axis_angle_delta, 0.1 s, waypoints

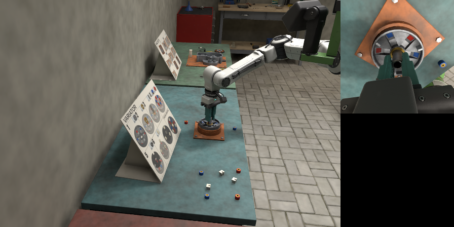R 847 -57 78, 0 0 -100, -34 -94 0, 19. Base. Camera 362 1235 799, 43 -78 -46, -87 -49 1

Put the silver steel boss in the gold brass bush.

position: 0.0 0.0 -1.0; rotation: 0.04 -0.09 -0.99 0.6; gripper: 0.0
base: 0.0 0.0 0.0
